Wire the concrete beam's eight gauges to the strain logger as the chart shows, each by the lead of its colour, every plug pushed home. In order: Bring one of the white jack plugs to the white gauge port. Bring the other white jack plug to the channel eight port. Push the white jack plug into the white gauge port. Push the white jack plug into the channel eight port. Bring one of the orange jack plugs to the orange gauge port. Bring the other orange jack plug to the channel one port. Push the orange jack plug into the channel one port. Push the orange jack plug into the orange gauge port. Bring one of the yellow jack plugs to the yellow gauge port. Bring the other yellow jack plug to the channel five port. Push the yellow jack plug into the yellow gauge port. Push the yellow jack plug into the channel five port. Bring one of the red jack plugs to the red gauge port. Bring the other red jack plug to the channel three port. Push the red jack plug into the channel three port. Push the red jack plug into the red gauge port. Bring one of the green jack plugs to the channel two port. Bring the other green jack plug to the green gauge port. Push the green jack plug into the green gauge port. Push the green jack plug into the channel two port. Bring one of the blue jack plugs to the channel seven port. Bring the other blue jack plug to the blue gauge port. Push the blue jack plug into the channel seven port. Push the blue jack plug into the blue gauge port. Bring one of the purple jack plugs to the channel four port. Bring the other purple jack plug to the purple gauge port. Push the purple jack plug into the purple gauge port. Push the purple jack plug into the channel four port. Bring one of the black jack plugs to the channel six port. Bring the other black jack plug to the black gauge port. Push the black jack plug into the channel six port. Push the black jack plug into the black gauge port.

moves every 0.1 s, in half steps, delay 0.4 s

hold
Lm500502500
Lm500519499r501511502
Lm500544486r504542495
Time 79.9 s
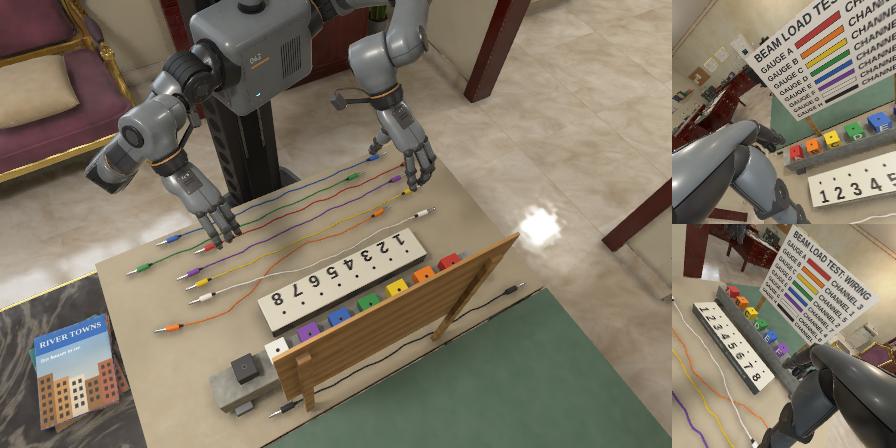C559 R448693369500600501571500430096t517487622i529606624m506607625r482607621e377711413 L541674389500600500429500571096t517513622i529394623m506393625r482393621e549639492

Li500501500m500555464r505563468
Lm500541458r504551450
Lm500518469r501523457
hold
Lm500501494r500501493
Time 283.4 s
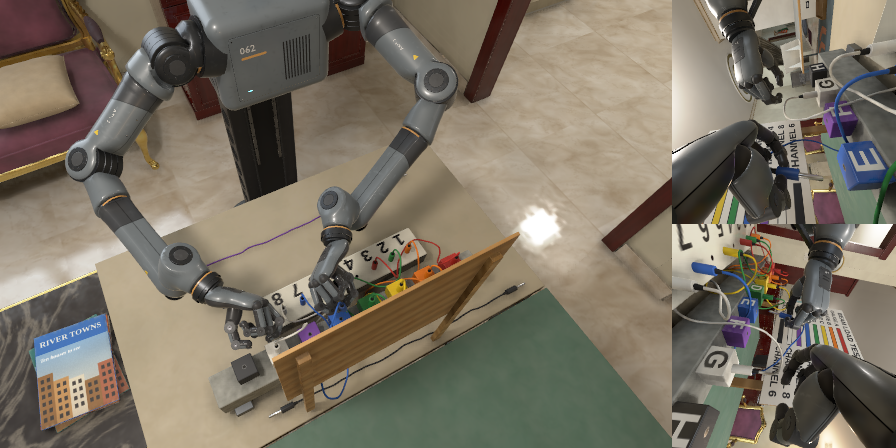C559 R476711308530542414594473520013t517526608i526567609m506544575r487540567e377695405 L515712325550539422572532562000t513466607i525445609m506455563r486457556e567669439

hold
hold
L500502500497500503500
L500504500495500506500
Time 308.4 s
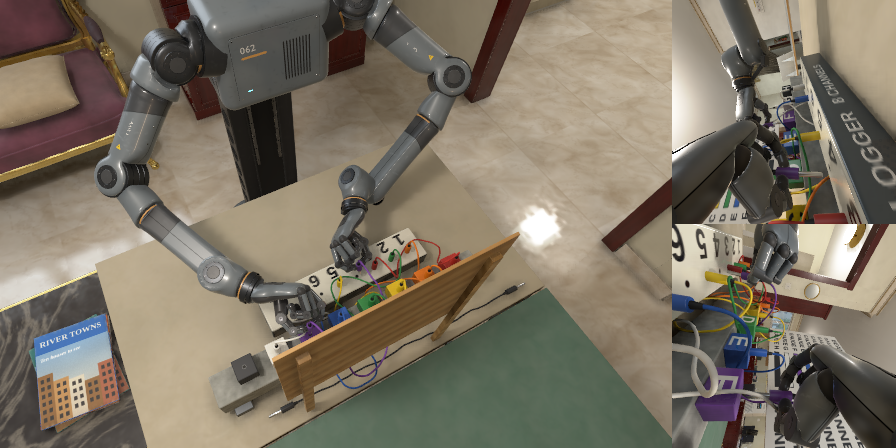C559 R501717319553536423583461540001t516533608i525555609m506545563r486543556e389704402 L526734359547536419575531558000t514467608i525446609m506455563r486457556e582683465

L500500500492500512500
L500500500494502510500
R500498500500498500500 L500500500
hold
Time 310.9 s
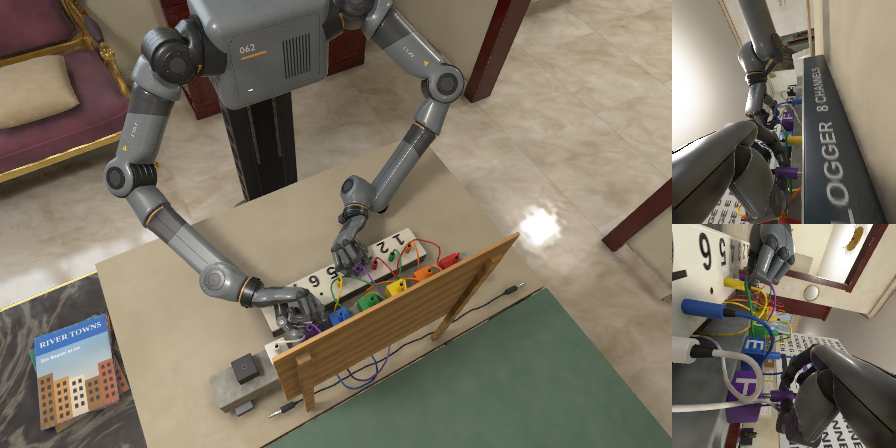C559 R501723319555534424582460541000t514534607i525555609m506545563r486543556e392708405 L526741359542535416571545555000t513466607i525446609m506455563r486457556e579688464

R500502497t504496500i501507499m500500508r500498509 Lt505504500i501493499m500500508r500503507
R501500499t504494501i501508500m500501507r500499508 L500500500t504505501i501491500m500500506r500501506
R503492500500498506500t503494501i501507501m500501506 L500496500504502498500t504505501i501492501m500500506r500501505
R501482499501496508500i500503501r500500502 L500488500507504495500t502504501i500496501r500501504
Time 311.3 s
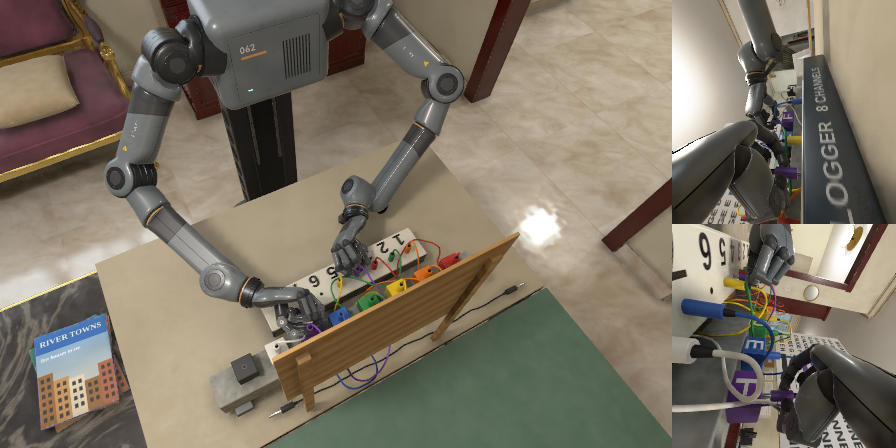C559 R501723319555534424582460541000t514535607i525555609m506544565r487542557e392708405 L526742359542535416571545555000t513466607i525445609m506455565r486457557e579688464

R500474497499494513500t501498500 L501482499509506492500t501502500i500499500m500500502
R501474496501494517500t500503500i500497500 L503478497512508489500t500497500i500503500
R501480496502494513500t499505500i499495500 L504478496512508489500t499495500i499505500
R499490499i499495500 L504484498511506491500
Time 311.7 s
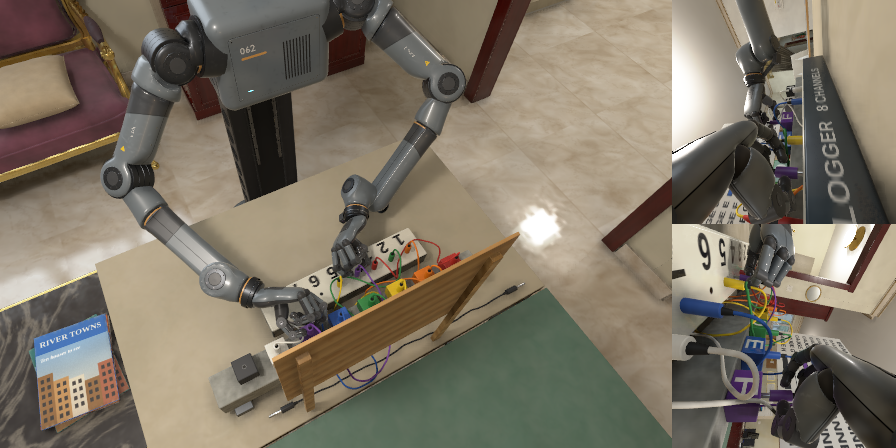C559 R501722319555537425583463542009t518529608i526564609m506544575r487541566e390704402 L526741359542537417572542555009t518471608i526436609m506457575r487460566e580686465

R500496500i499495500 L501490499508504494500i499505500
R501498501499500501500t500502500i500495500 L500496500i500505500
Rt500502500i499494500 Lt500498500i500505500
R500500500t500503500i499494500 Lt500497500i500505500
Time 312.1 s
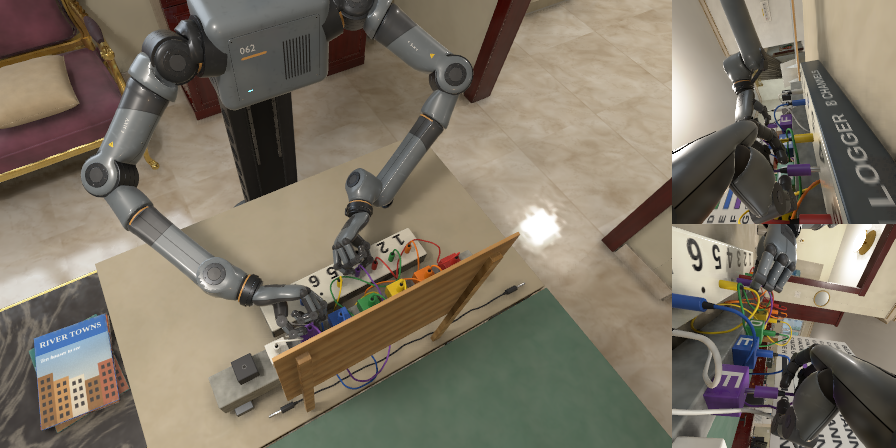C559 R501718318554542427584470545004t518532608i525561609m506544575r487540566e387696396 L527737359540541418577533554004t518469608i525439609m506456575r487460567e582681465

R500504500t500504500 Lt500496500i500505500
R499510499t500499500i500499499 Lt500496500
R499516499t501503498i500496497m500499499 L500506500t500498499i500503499
R500522500t501505497i499493496m500500497r500500497 L500510500t501495497i500505496m500500498r500499498
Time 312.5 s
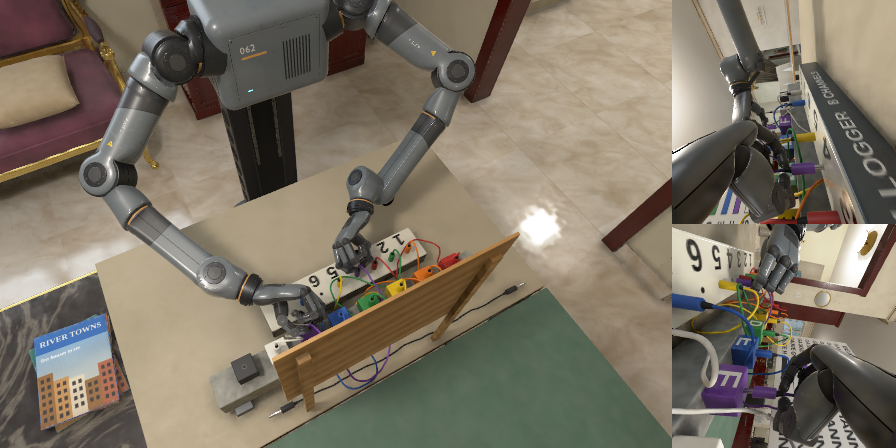C559 R501718318554542427584471545000t517534608i525554610m506544575r487540566e387695396 L527736359540542418579530554000t517466608i525445609m506456575r487460567e583679465

R500524500t501507497i499492496 L500516500t501493496i499508495m500500497r500500497
R499530499m500500497r500500497 L500522500m500500497r500500497
R497532497m500500497r500500497 L503530500m500500497r500500497
R497534497m500500497r500500497 L503536500m500500497r500500497
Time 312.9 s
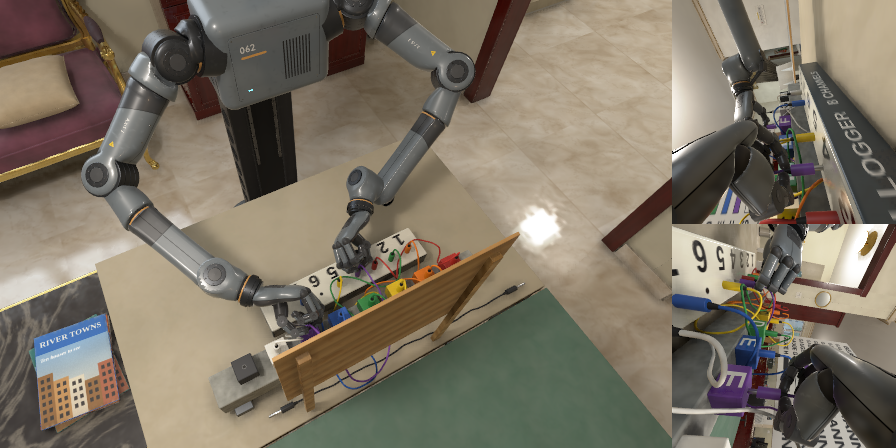C559 R501719318554541427584471545000t517535608i524553609m506544575r487540566e388696396 L527736359540542418579530554000t517464608i524447610m506456575r487460567e583680465

R497534495m500500497r500500497 L503536500m500500497r500500497
R498524496501500501500 L503530500m500500497r500500497
Rm500500497r500501497
L501516501m500500497r500499497
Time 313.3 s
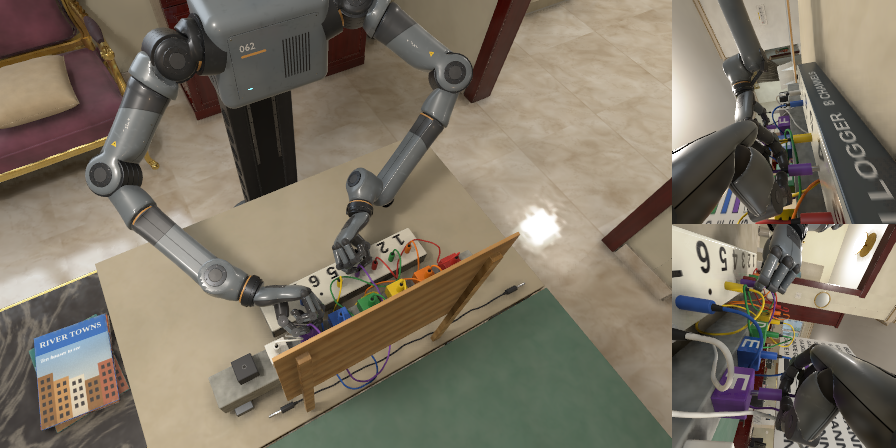C559 R502721319554541427584470546000t515536607i524552609m506544570r487541561e389698397 L527739359540541418578531554000t515463607i524447610m506456570r487460562e582682464

Rm500500497r500501498
Lm500500497r500499498
Rm500501498r500501499
L501514501
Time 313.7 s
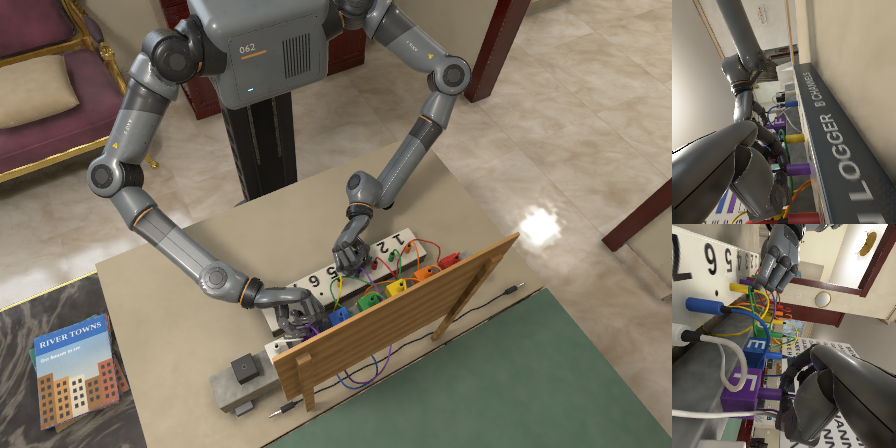C559 R502723319554541427584470545000t516536607i524552609m506544567r487541559e389699397 L527741359540541418578531554000t515463607i524447610m506456567r487460560e582683464

R498512496 L501510501m500499499r500499499e501494496
R497508497 L501506501
R497504497m500500499 L501502501
R497500497t502502499i500498498m500499502r500499502 L501498501t503498499i500503497m500500502r500500502
R499498499t502495500i501507499m500500506r500498506 L500494503t502506502i501493499m500500506r500502506
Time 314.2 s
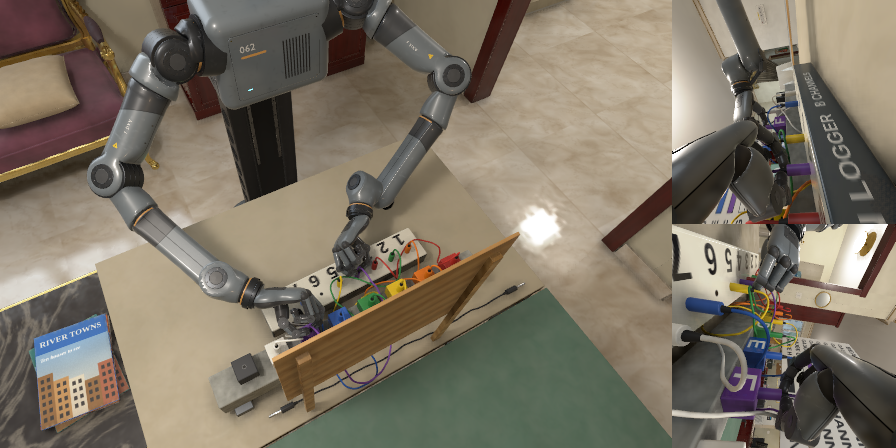C559 R502723319554541427584470546000t516536607i524552609m506545564r486542557e389699397 L527740359540541418578531554000t515463607i524447610m506456564r487458557e582682464

R499496499t501491500i501513499m500498508r500498508 L496492507t501510502i501487499m500503509r500501507
R499494501t500490501i501513500m500499508 L494486513501500501500t500511502i501487500m500501508
R499492504t500494501m500500505r500500505 L494476522503498505500t500507500i501492500m500500506r500501505
R496494507t500498500m500501503 L496464526505494510500t500503499
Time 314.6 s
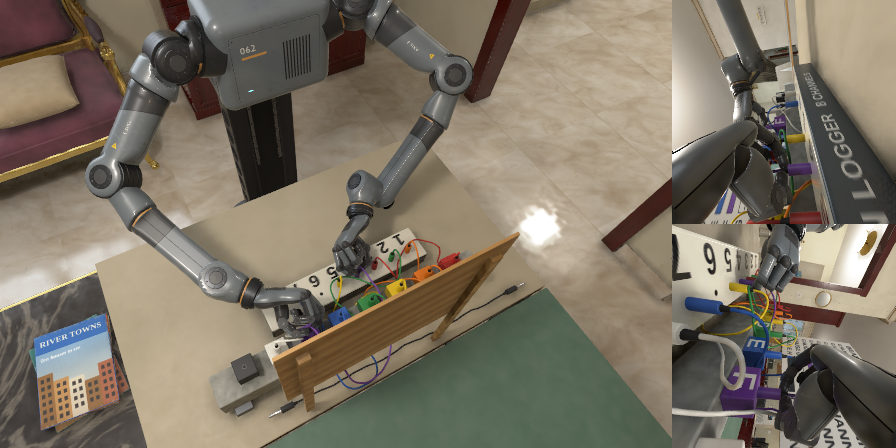C559 R501722318554542427584470545000t517536607i524553609m506545565r487542558e388698397 L527740359540542419579530554000t516463607i525446610m506455565r487458558e582681464

R491492513 L502454525511490515500
R487488521m500500501 L509448524515486519500t500500499r500500501e521464521
R482482529i500499500 L518448519515484522500e520460520
R475478537501498499500 L528452514516482525500e518460522
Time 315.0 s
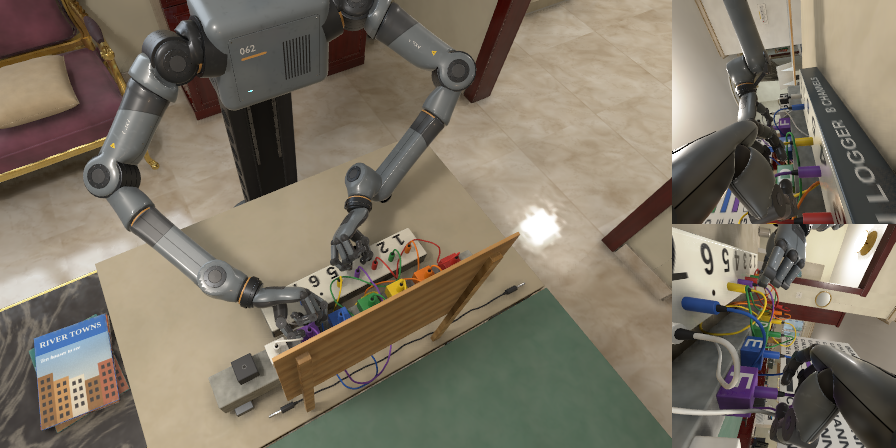C559 R501721319554542427584470545013t517526608i526567609m506544574r487540566e388697397 L526736362539545420577531555013t517474608i526433609m506457574r487460565e584680466

R468472539501498493500 L535458509517482526500e517458520
R461468535502498489500 L540462506517482526500
R454468528503496484500 L544466504518480524500
R447470520503494481500 L546466503518480524500
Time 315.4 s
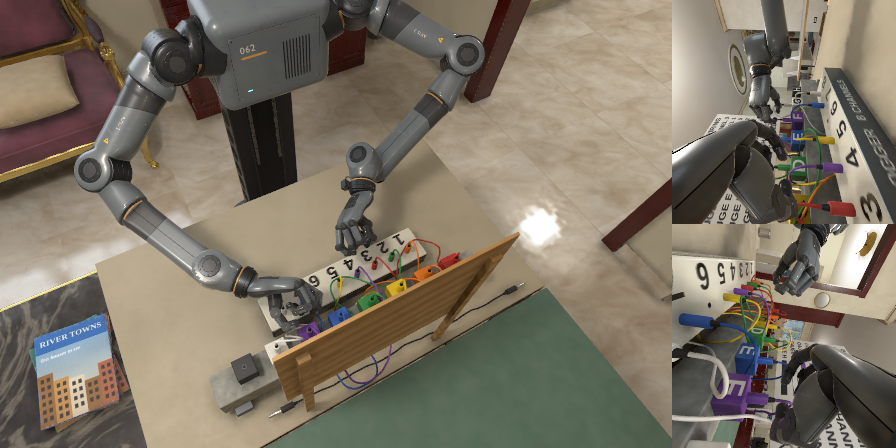C559 R497718325554542427584470545013t517526607i526567609m506544575r487540567e381695400 L530724368539561431563536568013t517474607i526433609m506456575r487460567e589671472

R440472514504494480500 L548468503516480525500
R437474508503496481500 L550470504516478525500
R434476503503496484500 L554470502517478523500
R433478500502496486500 L555472501517478523500
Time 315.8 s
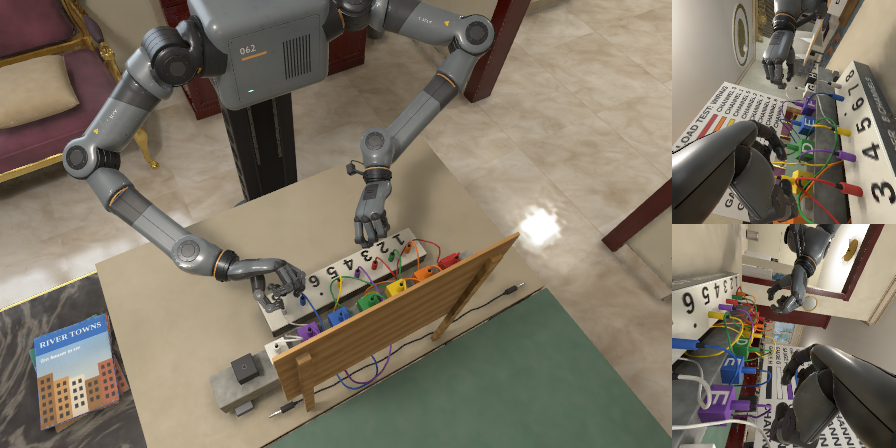C559 R488711331559538429580461546012t517526607i526566609m506544575r487540567e375695407 L538718369535575444548537580013t517474607i526433609m506456575r487460567e592664476

R430478497502498489500 L558474501516478525500e503456521
R432480496502498491500 L560474502514476523500e501456520
R432480493 L562474502514476523500e498460517
R432482493500500497500 L564476503514476523500
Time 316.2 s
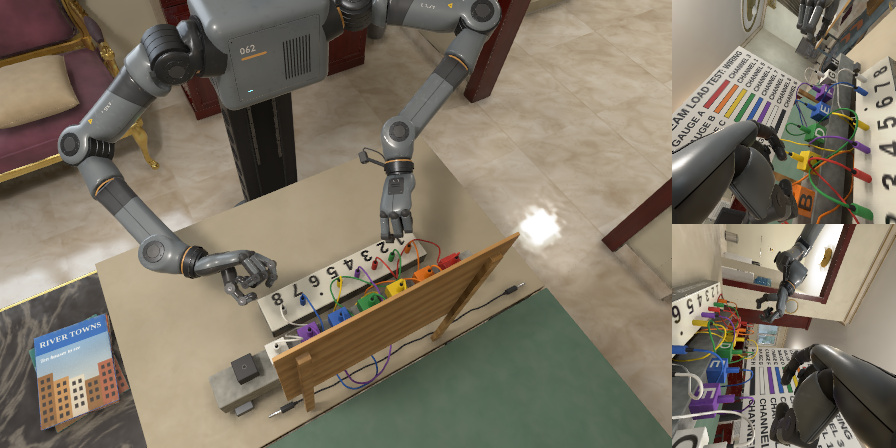C559 R472704332567531432572449548012t517526607i526566609m506544575r487540567e367696419 L550711370526588462525532591013t517474607i526433609m506456575r487460567e594652482

R432482493500500500500 L567476503513476522500
R433482491500500503500 L568476502513476522500
R431482490498502506500 L574476501513474522500
R431482490498502509500 L574478501513474522500
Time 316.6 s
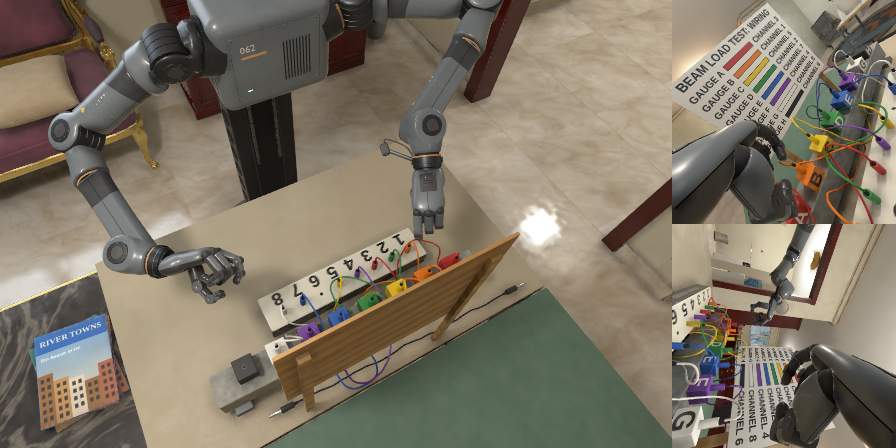C559 R457700331569529433569446548012t517526607i526566609m506544575r487540567e362692424 L564706371515596475503525597013t517474607i526433609m506456575r487460567e594644487

R431484490497502513500 L578480502510474522500
R433484488497504516500 L580480504507474522500
R436484488495504517500 L584482505507472522500e497484500
R436486488497504519500 L588482503507472522500e497486497
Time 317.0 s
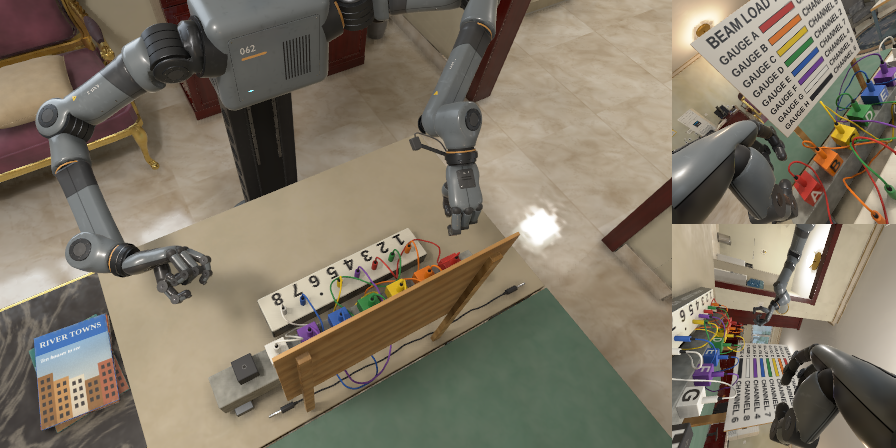C559 R441696329567531432572450547012t517526607i526566609m506544575r487540567e357684427 L579701372502599486481514597013t517474607i526433609m506456575r487460567e593638489

R436488488497504519500 L590486505504472522500e498494496
R436490488497504516500 L591490506501472523500e500500494
R433492488497502513500 L595496507499472523500
R434496490498502509500 L591504509497474521500
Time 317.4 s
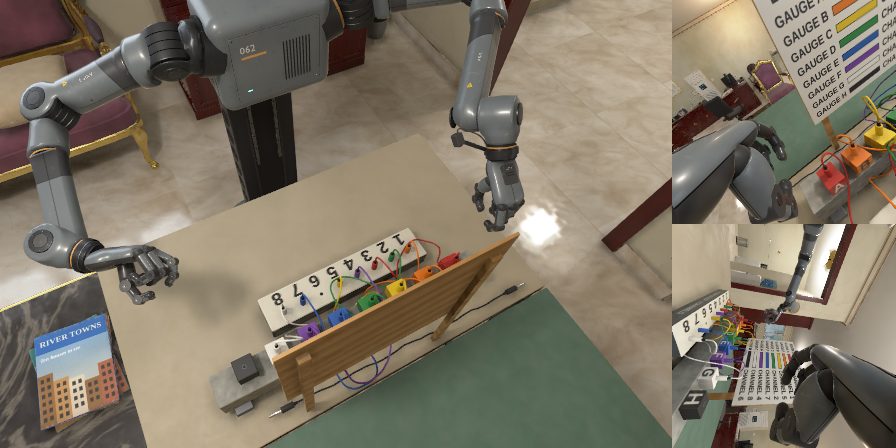C559 R426693327560538429579461547012t517526607i526566609m506544575r487540567e354675429 L597697373487599490460504591013t517474607i526433609m506456575r487460567e592635490

R440500492 L583512509496476520500
R450504493 L570514509495480517500
R463504494 L549514508495486512500
R474504496 L530512505496492507500
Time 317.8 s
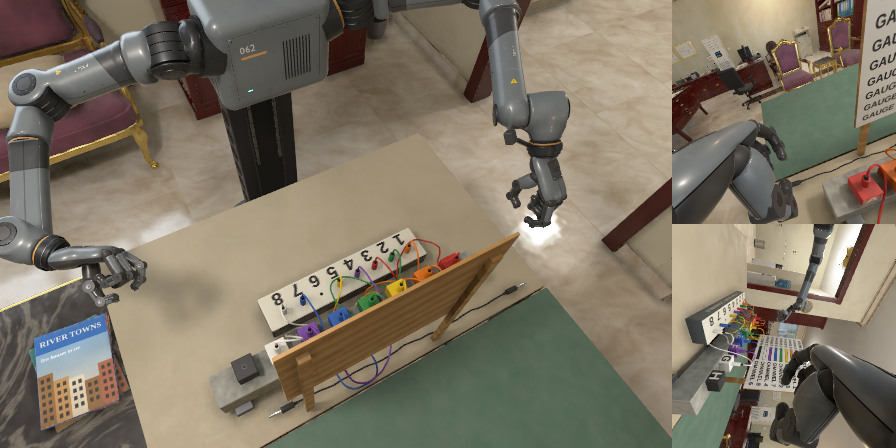C559 R413692325555542427584469546012t517526607i526566609m506544575r487540567e352670430 L614696374473595486444496583013t517474607i526433609m506456575r487460567e592636489

R487502499 L516506503497496503500
hold
hold
R500500500
